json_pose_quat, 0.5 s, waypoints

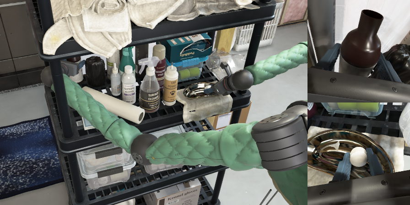R 678 -48 27, 71 17 -68, 24 -97 0, 32. L 1068 443 111, 65 -71 -27, -74 -67 0, 73. Camera -269 874 1085, 63 -41 -67, -52 -85 3
{"right": {"position": [0.678, -0.048, 0.027], "rotation": [0.048, -0.910, -0.110, -0.396], "gripper": 0.032}, "left": {"position": [1.068, 0.443, 0.111], "rotation": [0.245, 0.728, -0.324, 0.552], "gripper": 0.073}}

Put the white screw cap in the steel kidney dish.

{"right": {"position": [0.678, -0.048, 0.026], "rotation": [0.048, -0.911, -0.110, -0.395], "gripper": 0.022}, "left": {"position": [1.069, 0.441, 0.112], "rotation": [0.244, 0.729, -0.324, 0.551]}}
